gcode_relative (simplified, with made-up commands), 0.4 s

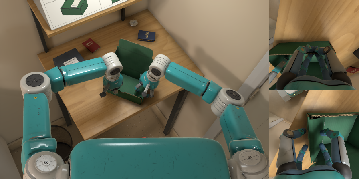R 503 -40 905, 8 20 -98, 93 34 15, 53, tips 0 -37 123, 29 0 123, 0 30 123, -36 0 123. L 493 97 918, 7 -4 -100, -31 95 -6, 1, tips 0 6 122, 7 0 122, 0 -8 122, -7 0 122. Base. Camera -149 93 2031, 50 -7 -87, -3 -100 6

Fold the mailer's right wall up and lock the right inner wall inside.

T1 G91 G1 X-1.2 Y-3.7 Z-5.9 A0.0 B0.0 C0.0 S38.3
T1 M100 (thumb) 0.0 6.0 -2.0
T1 M100 (index) -8.0 0.0 -3.0
T1 M100 (middle) 0.0 -9.0 -2.3
T1 M100 (ring) 9.8 0.0 -1.9
T2 G91 G1 X0.0 Y0.0 Z0.0 A0.0 B0.0 C0.0 S0.0
